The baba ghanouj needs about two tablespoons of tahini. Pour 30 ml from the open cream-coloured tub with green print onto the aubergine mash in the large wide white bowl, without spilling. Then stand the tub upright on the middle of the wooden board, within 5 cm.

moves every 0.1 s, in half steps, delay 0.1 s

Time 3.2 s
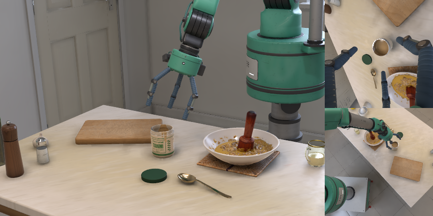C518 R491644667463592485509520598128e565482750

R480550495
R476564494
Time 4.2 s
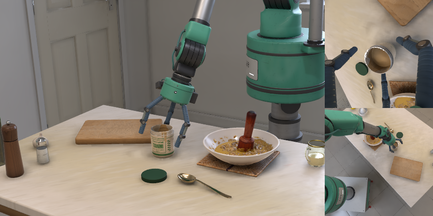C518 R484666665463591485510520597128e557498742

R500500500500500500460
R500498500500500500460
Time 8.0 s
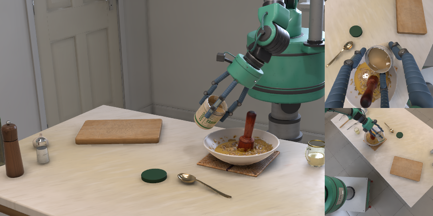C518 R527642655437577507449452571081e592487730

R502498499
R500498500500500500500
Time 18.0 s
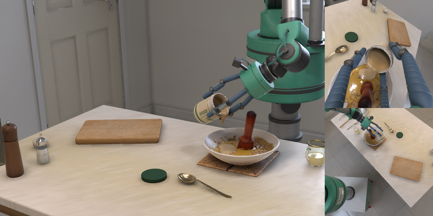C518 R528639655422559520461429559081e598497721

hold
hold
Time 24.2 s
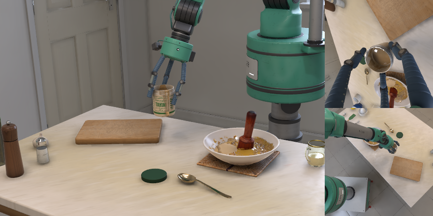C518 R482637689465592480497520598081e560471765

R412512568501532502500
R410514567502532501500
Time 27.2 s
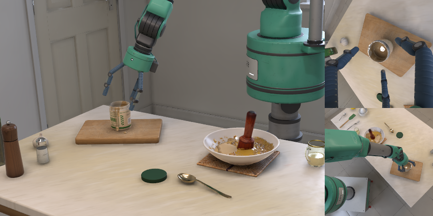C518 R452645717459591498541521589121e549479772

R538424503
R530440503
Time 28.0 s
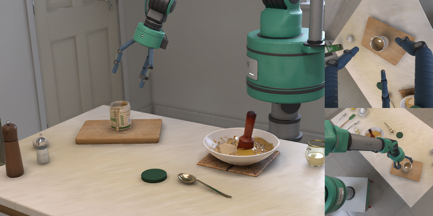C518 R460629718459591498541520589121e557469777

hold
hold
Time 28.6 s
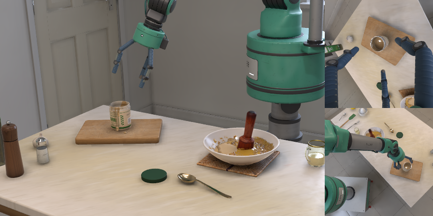C518 R460629718459591498541520589121e557469777

hold
hold
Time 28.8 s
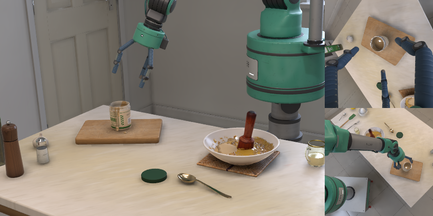C518 R460629718459591498541520589121e557469777

hold
hold
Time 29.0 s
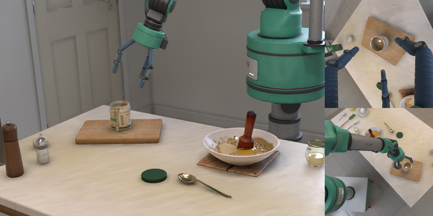C518 R460629718459591498541520589121e557469777

hold
hold
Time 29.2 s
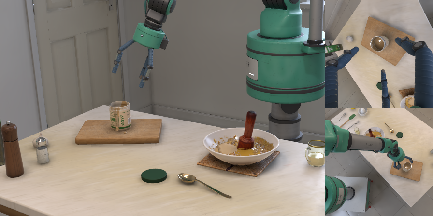C518 R460629718459591498541520589121e557469777

done
